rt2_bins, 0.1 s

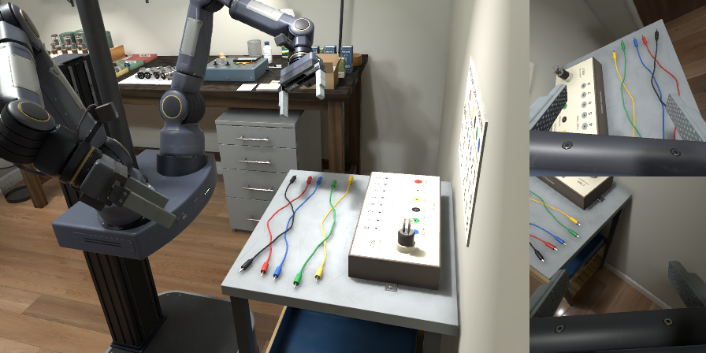R 389 -455 1133, 69 29 -66, 59 -76 27, 110. L 471 84 1120, 18 -79 -59, -85 18 -50, 110. Base. Camera 763 -962 1492, -32 82 -47, 94 32 -9

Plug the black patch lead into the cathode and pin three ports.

0 141 129 119 115 128 133 23 137 127 117 134 116 126 32 128 128 128
